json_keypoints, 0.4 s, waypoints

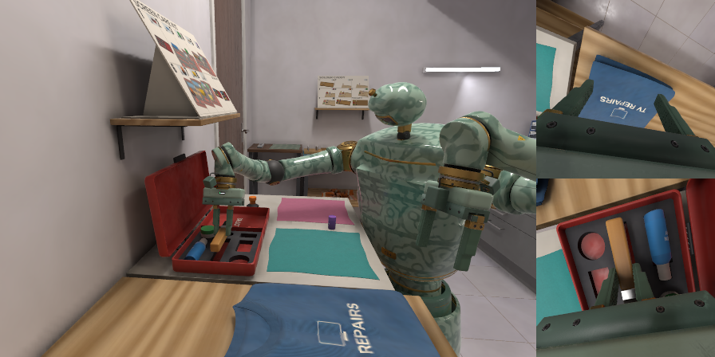R 699 -141 76, 19 26 -95, 81 -58 0, 23. L 451 324 167, 20 2 -98, 38 92 9, 96. Base. Camera 969 608 427, -47 -85 -24, -87 49 1
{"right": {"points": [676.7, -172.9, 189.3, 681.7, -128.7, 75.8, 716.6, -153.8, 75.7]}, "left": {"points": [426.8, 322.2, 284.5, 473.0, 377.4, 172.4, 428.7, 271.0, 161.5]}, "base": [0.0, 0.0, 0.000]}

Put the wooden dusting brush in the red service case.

{"right": {"points": [683.9, -168.9, 176.6, 693.8, -127.1, 63.3, 721.5, -146.0, 63.7]}, "left": {"points": [426.4, 322.0, 284.8, 472.7, 377.0, 172.6, 428.3, 270.6, 161.8]}, "base": [-0.1, -0.2, 0.000]}
